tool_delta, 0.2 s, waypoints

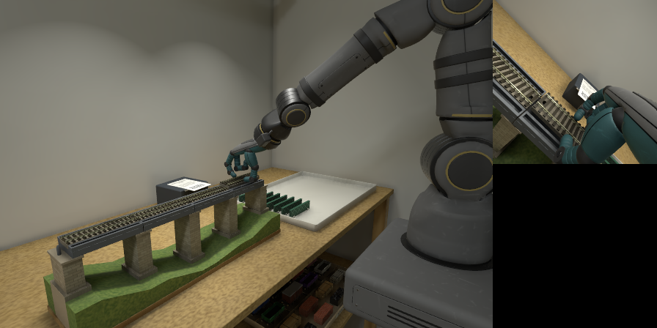R -18 201 693, -12 99 4, -77 -12 63, 14, tips 15 19 91, 15 57 92, 5 34 53. Base. Camera 1181, 0 23 97, 100 1 0

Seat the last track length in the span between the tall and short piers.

R500499501500500500486t500508496i502490496m500500500 B500500500
